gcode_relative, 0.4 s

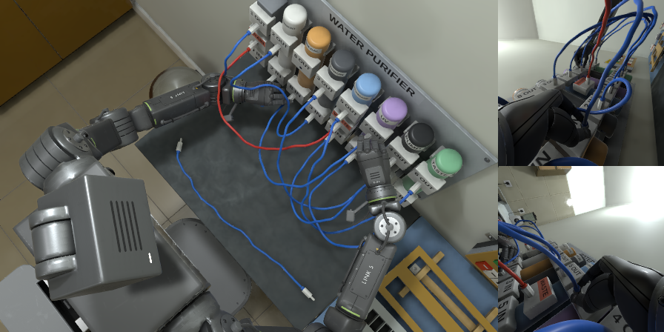R 588 -117 309, 63 58 -52, 5 64 77, 2, tips 13 29 104, 13 49 105, 6 38 53, -8 36 47, -18 35 43. L 586 113 148, 73 -52 -44, -5 60 -80, 2, tips 11 -28 104, 14 -48 106, 6 -38 52, -9 -36 47, -19 -35 42. Base. Camera 183 -177 1286, 17 19 -97, 74 -67 0

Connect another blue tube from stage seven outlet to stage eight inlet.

T1 G91 G1 X-5.2 Y-5.4 Z5.2 A0.0 B0.0 C0.0 S4.6
T1 M100 (thumb) -8.9 -35.3 18.4
T1 M100 (index) -6.8 32.0 18.3
T2 G91 G1 X-6.7 Y4.9 Z3.6 A0.0 B0.0 C0.0 S6.4
T2 M100 (thumb) -3.8 40.2 18.4
T2 M100 (index) -8.7 -43.7 21.9
T2 M100 (middle) 0.0 1.6 9.1
T2 M100 (ring) 0.3 1.7 7.6
T2 M100 (little) 0.3 1.4 5.1
